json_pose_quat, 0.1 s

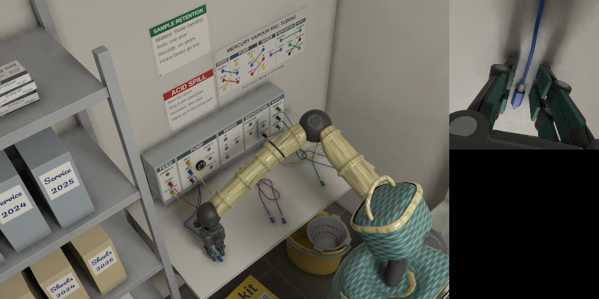R 647 142 19, -2 0 -100, -14 -99 0, 26. Base. Camera -166 687 1539, 56 -44 -71, -67 -74 -7
{"arm": {"position": [0.647, 0.142, 0.019], "rotation": [0.000, 0.998, -0.068, -0.012], "gripper": 0.026}, "base": [0.000, 0.000, 0.000]}

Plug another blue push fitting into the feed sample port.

{"arm": {"position": [0.647, 0.143, 0.019], "gripper": 0.000}}
